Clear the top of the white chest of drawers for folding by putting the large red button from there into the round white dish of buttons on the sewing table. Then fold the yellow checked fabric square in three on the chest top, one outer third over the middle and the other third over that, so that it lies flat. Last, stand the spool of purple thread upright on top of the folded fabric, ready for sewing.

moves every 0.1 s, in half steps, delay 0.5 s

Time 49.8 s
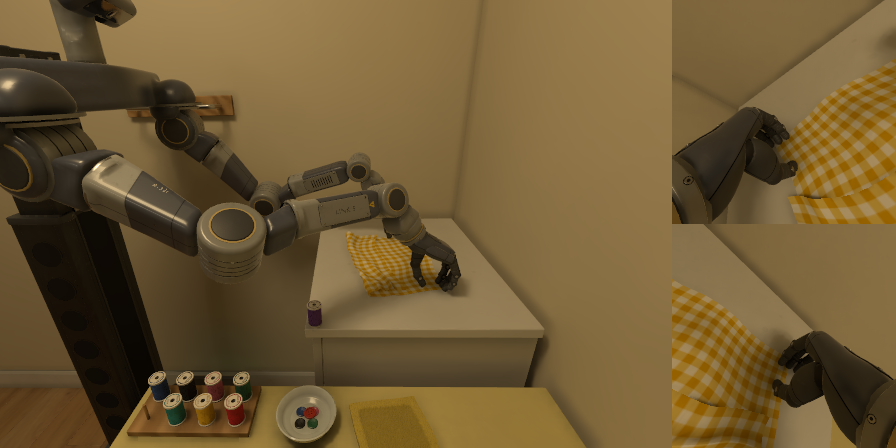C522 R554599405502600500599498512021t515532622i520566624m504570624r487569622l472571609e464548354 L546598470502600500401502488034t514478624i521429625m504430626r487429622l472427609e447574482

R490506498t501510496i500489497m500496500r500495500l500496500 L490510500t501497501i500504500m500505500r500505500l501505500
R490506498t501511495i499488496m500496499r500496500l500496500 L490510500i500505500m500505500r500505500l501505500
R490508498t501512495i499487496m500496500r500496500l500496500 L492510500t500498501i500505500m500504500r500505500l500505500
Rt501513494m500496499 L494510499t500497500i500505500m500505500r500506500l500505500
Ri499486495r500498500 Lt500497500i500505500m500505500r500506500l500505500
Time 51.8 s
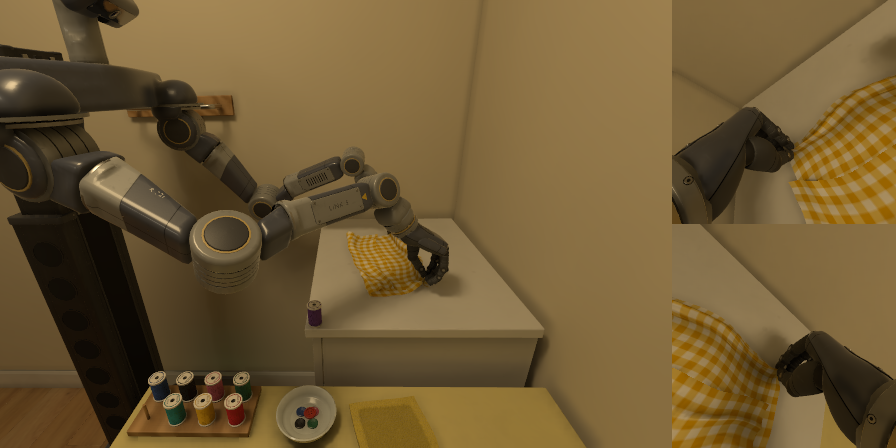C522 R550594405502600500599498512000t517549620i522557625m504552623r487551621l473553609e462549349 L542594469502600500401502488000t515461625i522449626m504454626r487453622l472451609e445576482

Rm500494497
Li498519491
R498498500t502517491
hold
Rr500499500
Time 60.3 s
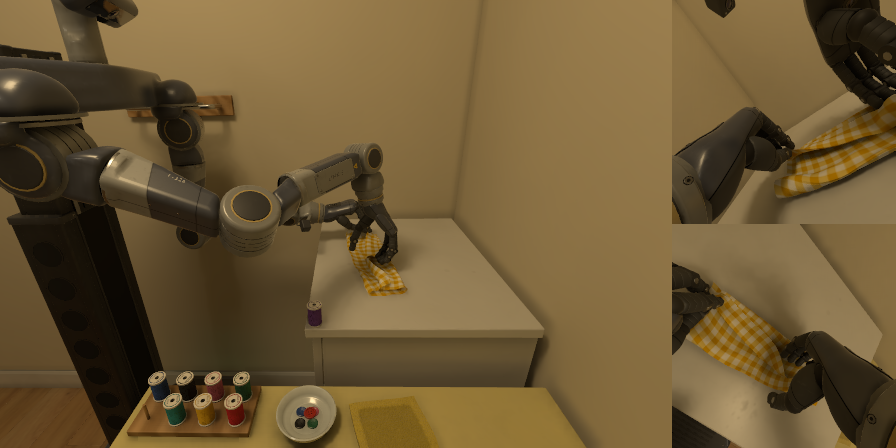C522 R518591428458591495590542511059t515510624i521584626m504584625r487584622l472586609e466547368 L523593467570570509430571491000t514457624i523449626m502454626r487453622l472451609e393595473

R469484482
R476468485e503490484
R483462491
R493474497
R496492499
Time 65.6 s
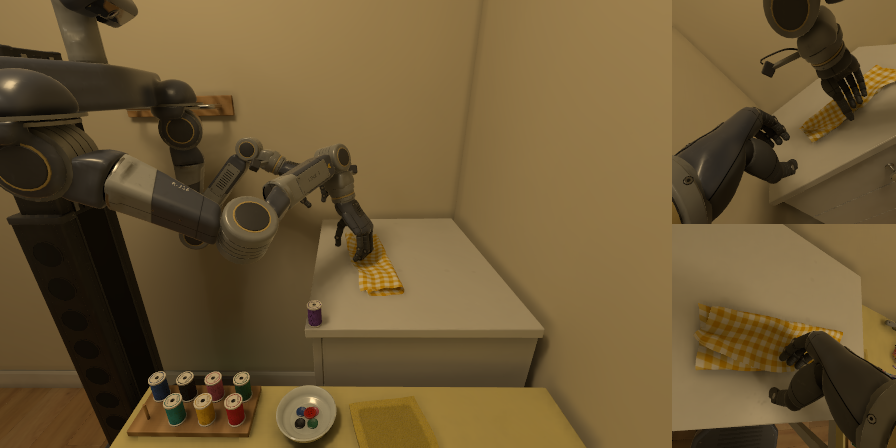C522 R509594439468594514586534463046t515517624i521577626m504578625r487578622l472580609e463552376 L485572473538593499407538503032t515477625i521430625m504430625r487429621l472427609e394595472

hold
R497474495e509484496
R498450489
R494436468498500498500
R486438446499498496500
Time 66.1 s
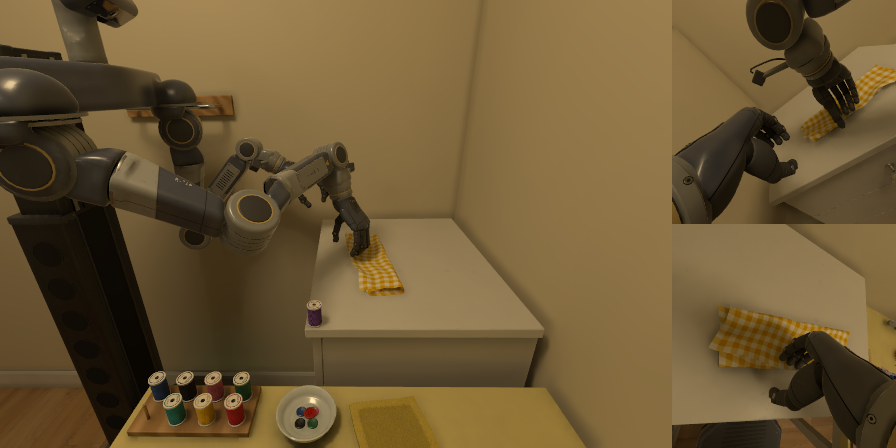C522 R507594445468594514586534463046t515517624i521577626m504578625r487578622l472580609e462551380 L485572473538593499407538503032t515477625i521430625m504430625r487429621l472427609e394595472

R478458421498494491500
R472482401494492487500
R470494392493492484500e480532401
R470496392495492485500e472528399
R470496392495492485500e464528401
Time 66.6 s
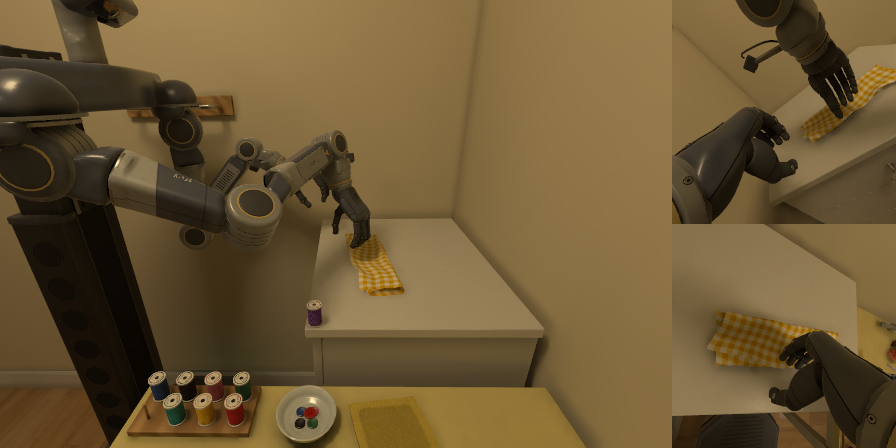C522 R507585442469594513587534463046t515517624i521577626m504578625r487578622l472580609e464548377 L485572474538593499407538503032t515477625i521430625m504430625r487429621l472427609e394595472

R468498392495492485500e454528402
R468498392494492487500e446524408
R469496394494492487500e438522411
R470498399495492485500e426522417
R473504407494494487500e420522426
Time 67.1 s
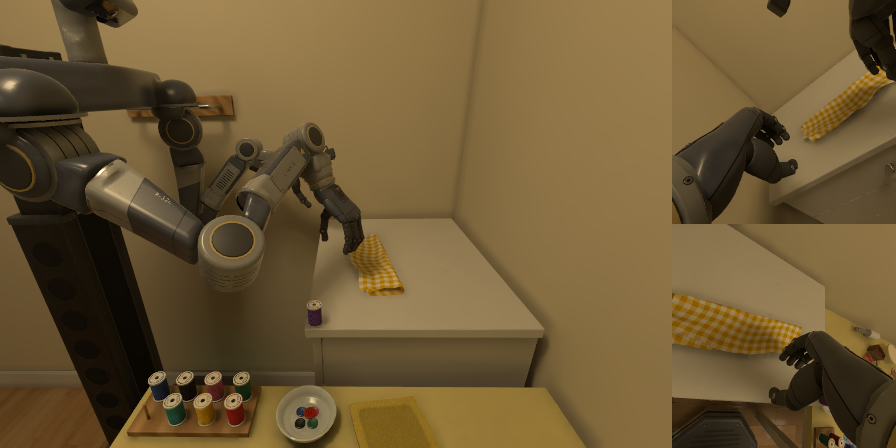C522 R501579416481598508592521468046t515517624i521577626m504578625r487578622l472580609e461555353 L485572473538593499407538503032t515477625i521430625m504430625r487429621l472427609e394595472

R477514426496496491500e425520445
R483520448497498495500e440518464 L498500502
R491514474
R497506493
hold
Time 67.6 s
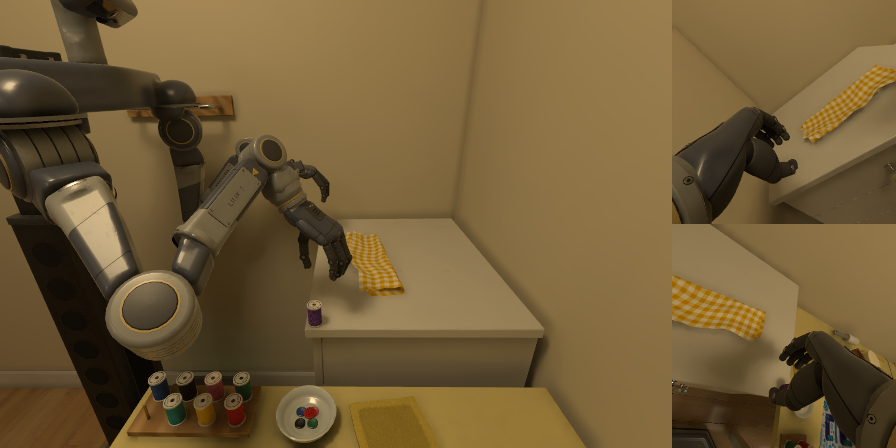C522 R494579390493600503596507474046t515517624i521577626m504578625r487578622l472580609e444562328 L485572473538593499407538503032t515477625i521430625m504430625r487429621l472427609e394595472

hold
R498498500
hold
L508502500500500502500t500503500i500496500m500497500r500497500l500497500
L525510495500496508500
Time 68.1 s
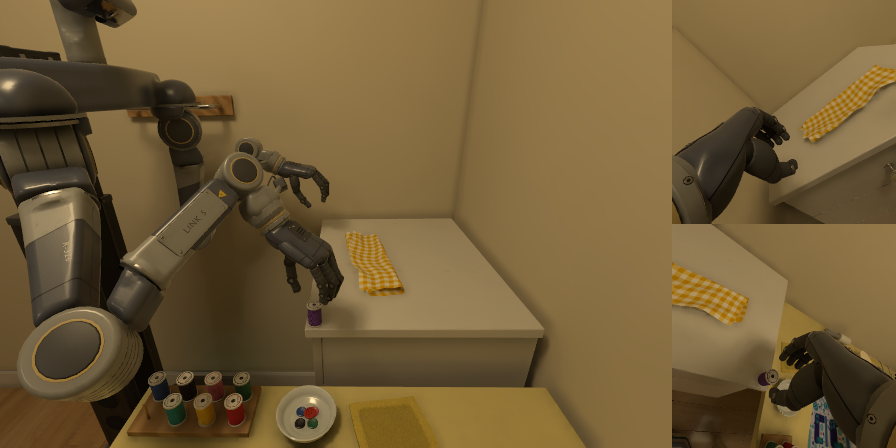C522 R490582375499600500597501476046t515517624i521577626m504578625r487578622l472580609e431566319 L485572473538593499407538503032t515477625i521430625m504430625r487429621l472427609e394595472

L551520489499494516500m500497500r500497500
L574528486498490522500
L589534482499488526500
L596538480499488528500e609472527
L591536481499488526500
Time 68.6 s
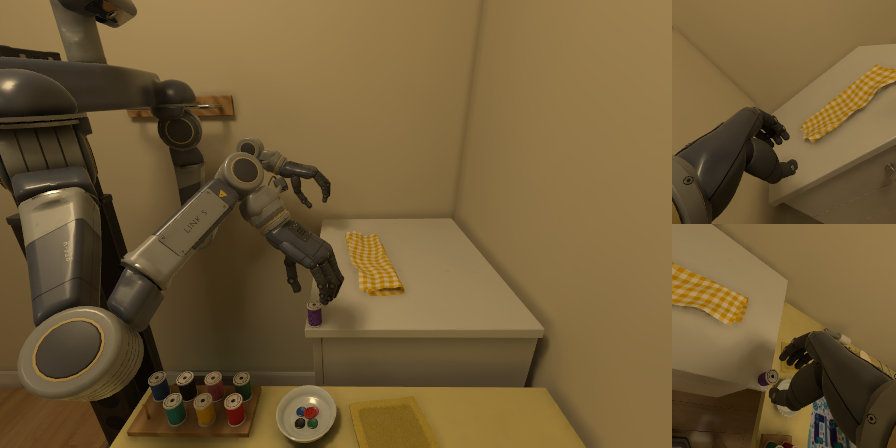C522 R490582375499600500597501476046t515517624i521577626m504578625r487578622l472580609e431566319 L486572473537593499407537503033t515477625i521429625m504429625r487429621l472426609e395595472

L582534485499488524500
L561538487499492518500
L536548495
L515548499500500502500
L502538500500500500500
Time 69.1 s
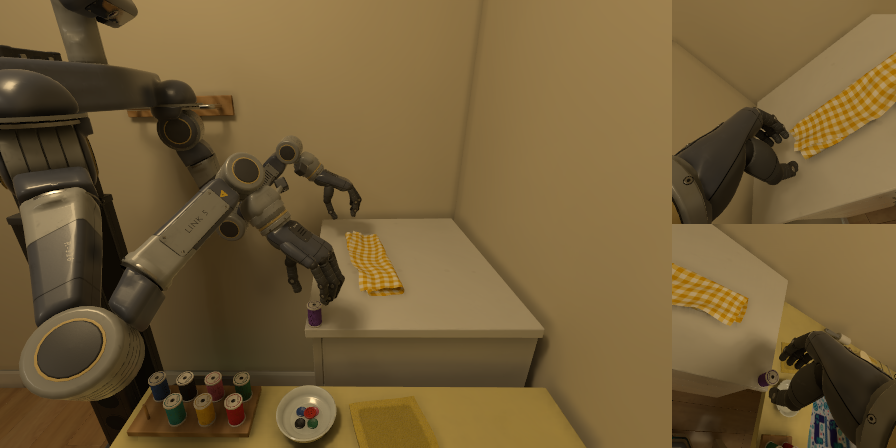C522 R490582375499600500597501476046t515517624i521577626m504578625r487578622l472580609e431566319 L508582468513599500401513493038t515480625i521426625m504426625r487426621l472424609e420591479

L500528500
L498526500
L498518502
L498508502
hold
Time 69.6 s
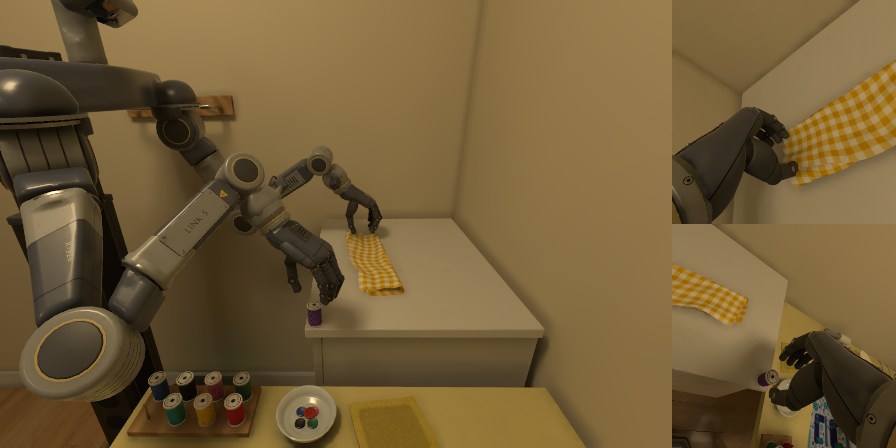C522 R490582375499600500597501476046t515517624i521577626m504578625r487578622l472580609e431566319 L520594466502600500401502488038t515480625i521426625m504426625r487426621l472424609e431586480

hold
Lt500501500
Lt500504500i501497500m500497500r500497500l501497500
L494502501t500504500
L492502500t500505500i501496500
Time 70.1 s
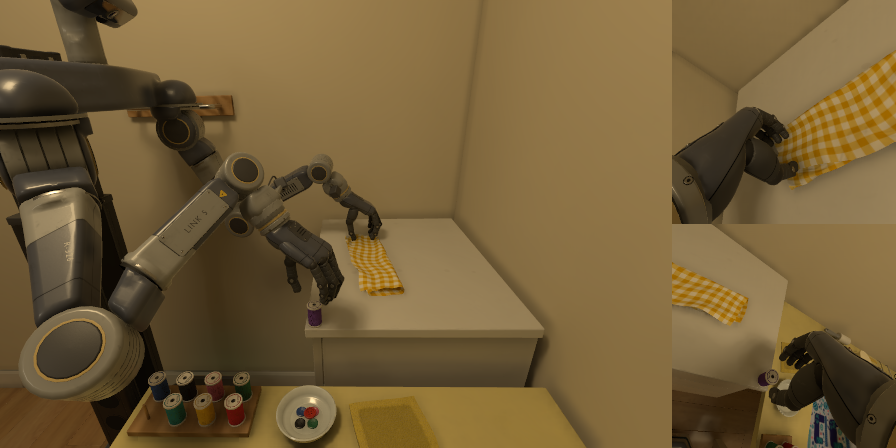C522 R490582375499600500597501476046t515517624i521577626m504578625r487578622l472580609e431566319 L520598466502600500401502488038t515480625i521426625m504426625r487426621l472424609e428588479

Ll500499500
L496498501t500504500i500499500
L496482499
L498462500t500503500i499501500
L496446501t500499500
L489440504
L476440508501504496500t500498500
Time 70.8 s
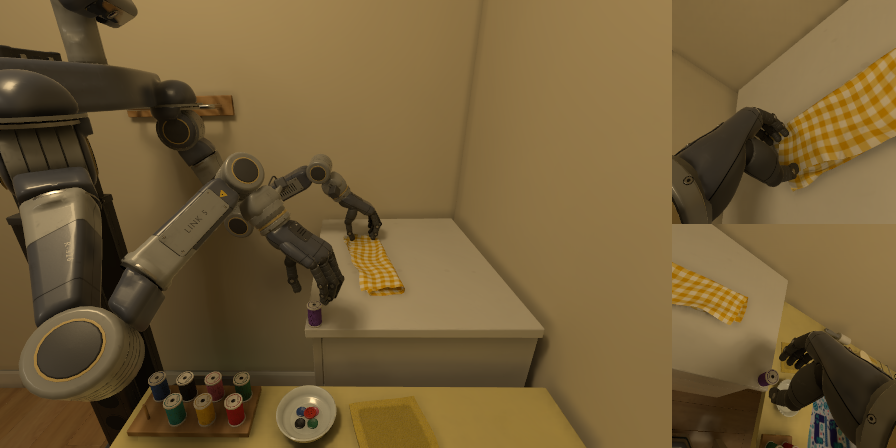C522 R490582375499600500597501476046t515517624i521577626m504578625r487578622l472580609e431566319 L519598466502600500401502488045t515483624i522422625m504423625r487423621l473421609e427588479

L463444513500508492500
L443448522500510488500
L425452529501512484500
L421456530501514484500
L428462527501514486500
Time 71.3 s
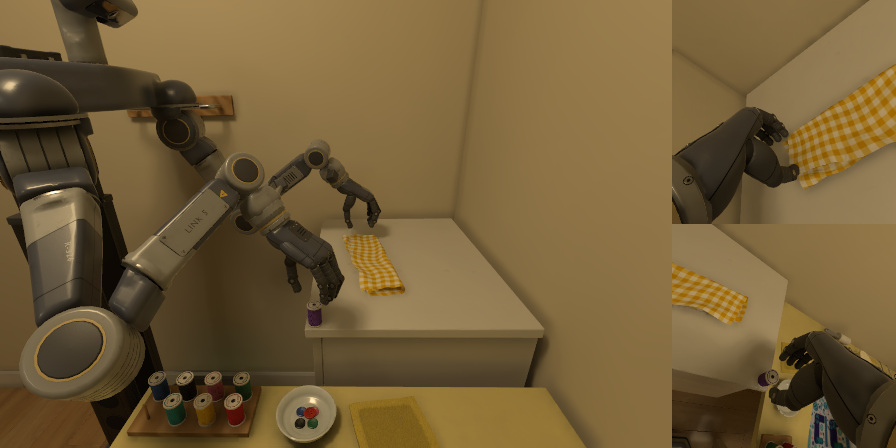C522 R490582375499600500597501476046t515517624i521577626m504578625r487578622l472580609e431566319 L518587467503600501401503489046t515484624i521423625m504423625r487423621l473421609e432586480

L443470520500510490500
L461480513499506494500
L480490508501504496500
hold
hold
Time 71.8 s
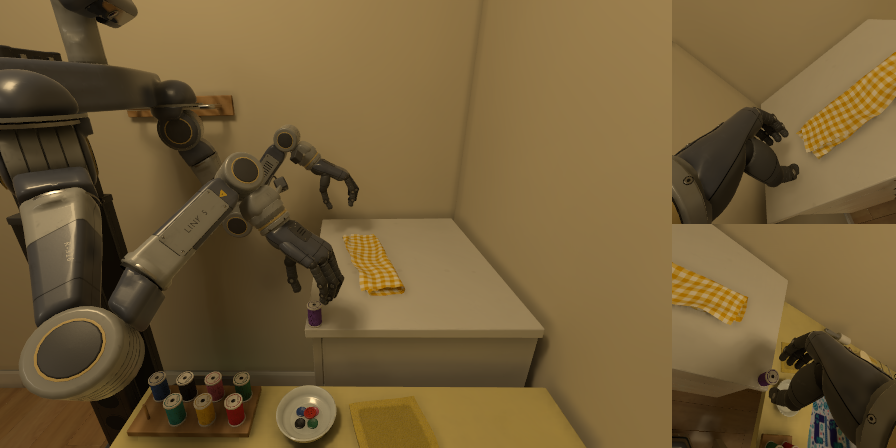C522 R490582375499600500597501476046t515517624i521577626m504578625r487578622l472580609e431566319 L501573473516599500401516499045t515484624i521423625m504423625r487423621l473421609e425589481

hold
L498498500
R498502500
R496514499
R496528499
R496534499
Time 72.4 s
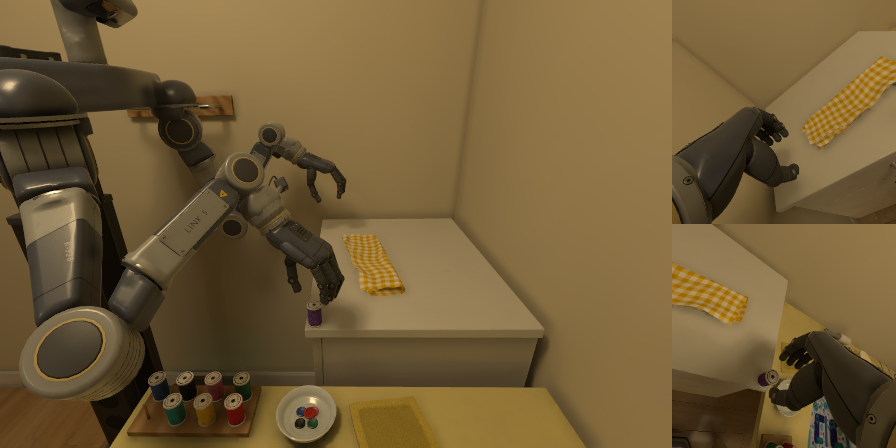C522 R490582375499600500597501476046t515517624i521577626m504578625r487578622l472580609e431566319 L495570476521598500402521504045t515484624i521423625m504423625r487423621l473421609e420591481

R496536499
R498536500
R498530500e482508497
R498516500
R498504500
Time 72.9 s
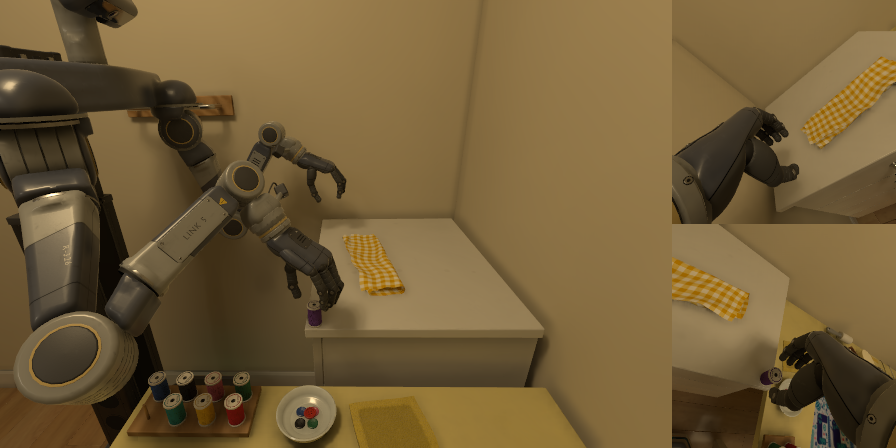C522 R490585375499600500597501476046t515517624i521577626m504578625r487578622l472580609e429567319 L495570475521598500402521504045t515484624i521423625m504423625r487423621l473421609e420591481

hold
hold
Rt500504500i500495500m500496500r500495500l500496500
Rt500505500m500495500l500495500
Ri500494500m500495500r500494500l500495500
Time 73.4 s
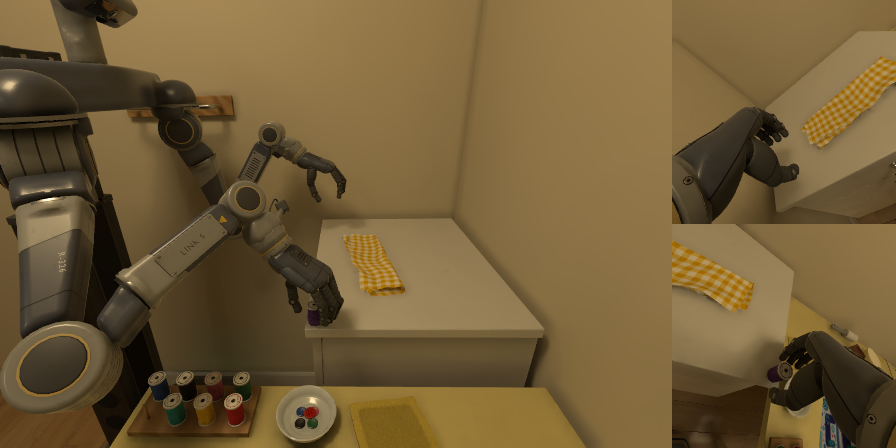C522 R490594375499600500597501476046t515517624i521577626m504578625r487578622l472580609e424570319 L495570475521598500402521504045t515484624i521423625m504423625r487423621l473421609e420591481

Rt500504500i500494500m500495500r500494500l500495500
Rt500504500i500494500m500495500r500494500l500495500
Ri500494500m500495500r500494500l500495500
Rt500504500i500494500m500495500r500494500l500495500
Rt500504500i500494500m500495500r500494500l500495500
Rt500504500i500494500m500495500r500494500l500495500
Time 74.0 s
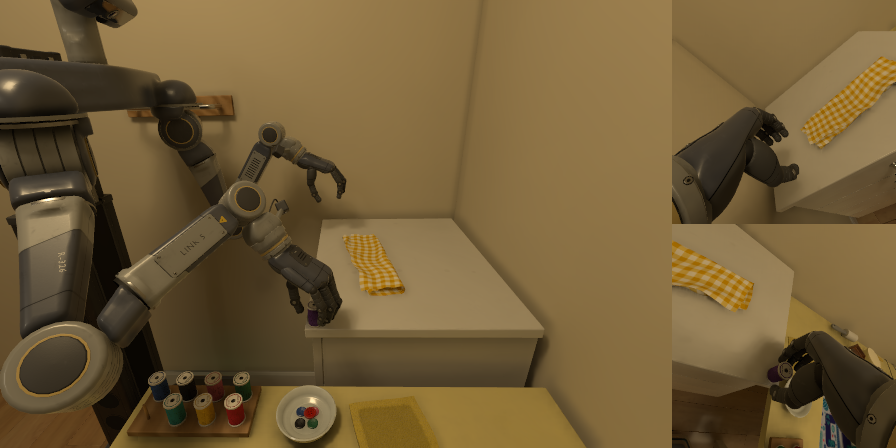C522 R490594375499600500597501476036t515521624i521572626m504573625r487572622l472575609e424571319 L495570475521598500402521504045t515484624i521423625m504423625r487423621l473421609e420591481

Rt500499500i500499500m500495500r500494500l500495500
Rm500495500r500494500l500495500
Rm500495500r500494500l500495500
Rm500494500r500494500l500494500
Rt500505499i500497499m500499499r500498500
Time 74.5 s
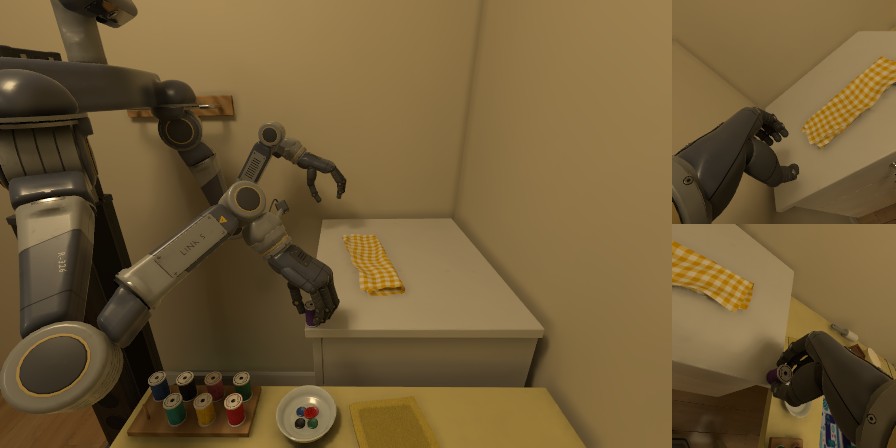C522 R490594375499600500597501476024t515525624i521564626m504565625r487563622l472567609e424571319 L495570475521598500402521504045t515484624i521423625m504423625r487423621l473421609e420591481

Rt500510499i499495499
Rt500509499
Ri500495499m500498499
Rt501507498i500494498
Rt501508498i500493498m500496499
